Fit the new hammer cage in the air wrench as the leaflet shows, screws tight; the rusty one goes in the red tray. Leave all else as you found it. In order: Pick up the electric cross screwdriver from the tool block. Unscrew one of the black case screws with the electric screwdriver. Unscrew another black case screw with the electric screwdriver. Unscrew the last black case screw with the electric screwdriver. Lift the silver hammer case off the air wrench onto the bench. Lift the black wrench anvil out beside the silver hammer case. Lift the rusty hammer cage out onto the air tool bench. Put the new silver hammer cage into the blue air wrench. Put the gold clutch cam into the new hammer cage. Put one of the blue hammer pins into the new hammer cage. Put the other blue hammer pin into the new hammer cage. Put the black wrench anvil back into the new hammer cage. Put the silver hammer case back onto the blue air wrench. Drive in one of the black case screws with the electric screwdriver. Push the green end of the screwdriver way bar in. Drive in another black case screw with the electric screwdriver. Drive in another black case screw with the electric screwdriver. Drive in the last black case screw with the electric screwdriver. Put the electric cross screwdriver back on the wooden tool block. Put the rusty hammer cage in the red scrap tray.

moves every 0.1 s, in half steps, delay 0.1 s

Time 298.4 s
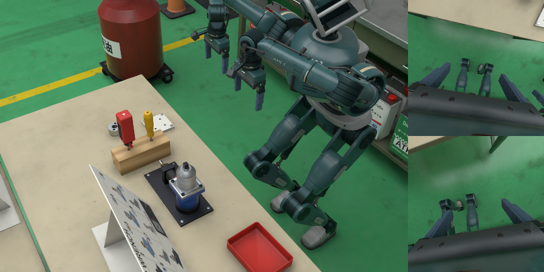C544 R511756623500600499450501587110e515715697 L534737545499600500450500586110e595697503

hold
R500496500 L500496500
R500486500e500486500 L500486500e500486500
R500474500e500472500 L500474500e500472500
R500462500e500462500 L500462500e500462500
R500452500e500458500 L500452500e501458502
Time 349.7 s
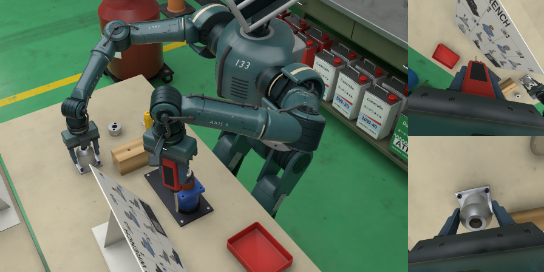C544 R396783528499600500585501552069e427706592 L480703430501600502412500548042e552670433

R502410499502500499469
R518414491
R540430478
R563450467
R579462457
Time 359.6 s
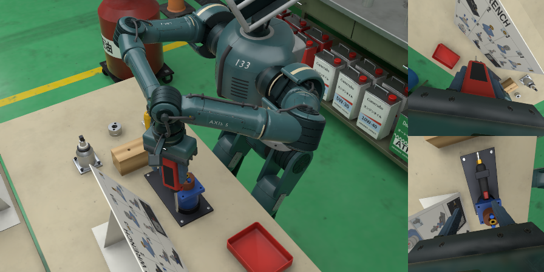C544 R472752487500600500585500552068e444683555 L480703430501600502412500548042e552670433

R556502470
R531502485
hold
hold
hold
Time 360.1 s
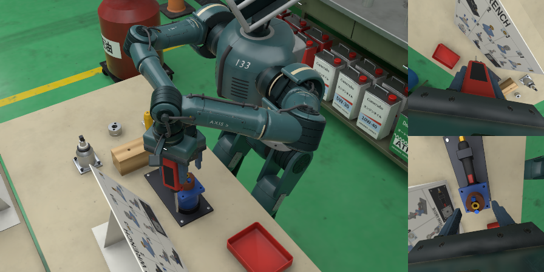C544 R484753480500600500585500552068e452684546 L480703430501600502412500548042e552670433

R500522500
R500544500
R498550501
R498544501500502500500
R500526500
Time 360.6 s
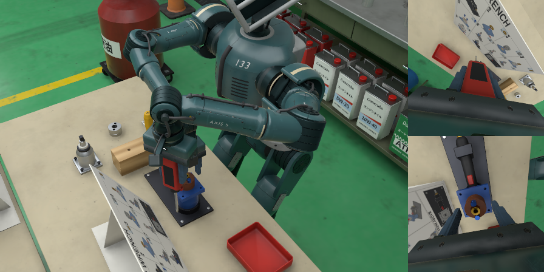C544 R484760480500600500585500552068e451688545 L480703430501600502412500548042e552670433

R502510499
hold
hold
R500498500500500500466
hold
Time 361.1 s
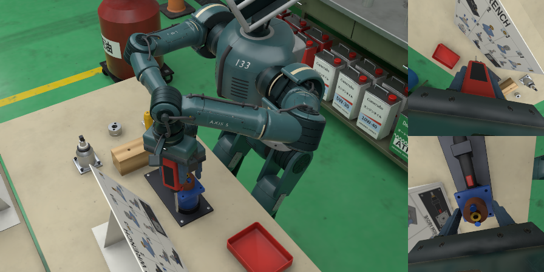C544 R484764480500600500586500551068e451690544 L480703430501600502412500548042e552670433

hold
hold
hold
hold
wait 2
R501480502
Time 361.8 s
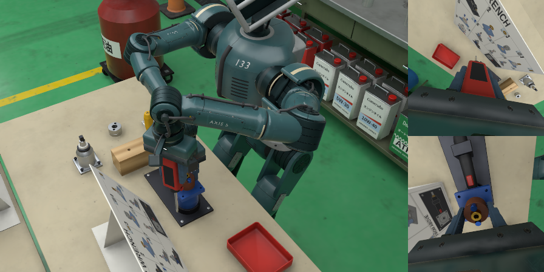C544 R484764480500600500586500551049e452690544 L480703430501600502412500548042e552670433

R502462508
R513456530
R524468554
R534490574
R539516585
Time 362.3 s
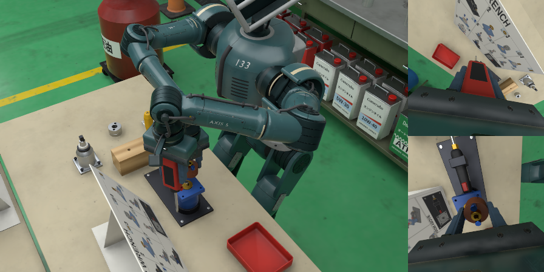C544 R487757488500600500586500551049e449685548 L480703430501600502412500548042e552670433

R537542579
R531558566e491508507
R528572561e497518497
R527580559e496530493
R528580554499498498500e501536487
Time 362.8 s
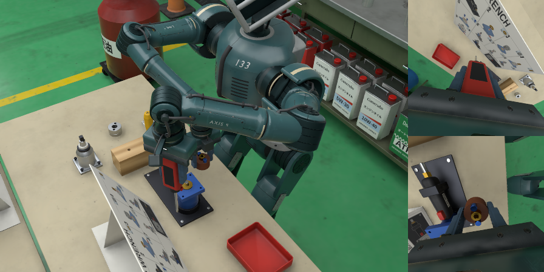C544 R496772507500600500586500551049e446685552 L480703429501600502412500548042e552670433

R524572547e502534487
R515552531e505526488
R508532514
R504522505
R501518504
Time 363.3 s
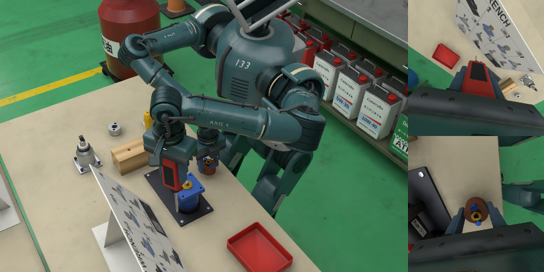C544 R500788515500600500586500552049e446694549 L480703429501600502412500548042e552670433

R501510502
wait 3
R500500500
R500502500
R500504500
R500498500
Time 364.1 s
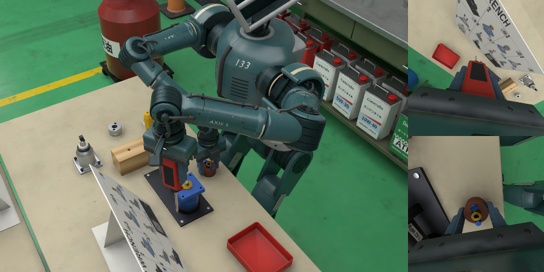C544 R501791516500600500586500552049e447696548 L480702430501600502412500548042e552670433

hold
hold
hold
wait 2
R500500500500500500511
hold
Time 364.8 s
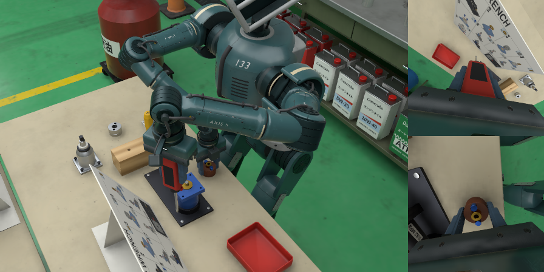C544 R501791516500600500586500552049e447696548 L480703430501600502412500548042e552670433

hold
hold
R501498502
R501476502
R498444501500500500510
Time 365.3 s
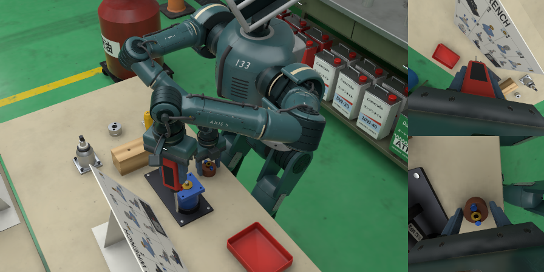C544 R501790516500600500586500552060e447696548 L480703430501600502412500548042e552670433

R489420505500502500500
R479408512500504500500
R461410524500508500500
R443420533502510499500
R432426540502512499500
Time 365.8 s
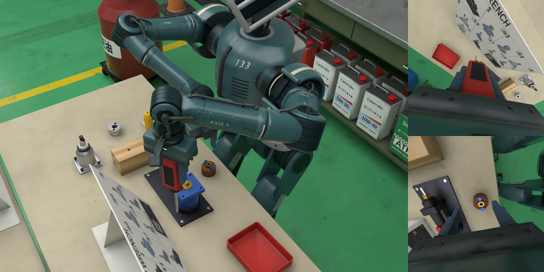C544 R494767520500600499588500548070e442682559 L480703429501600502412500548042e552670433

R430428541501514502500
R432428540501514502500
R432428540502512501500e486466604
R429428541502512499500e494472604
R429432541502514499500
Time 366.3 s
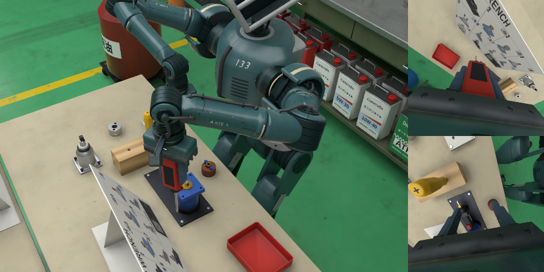C544 R476747531500600500593500537070e435672587 L480703430501600502412500548042e552670433

R421450545501514502500
R415474551501516502500
R413504554502518501500
R417532551502516501500
R424556547502514499500
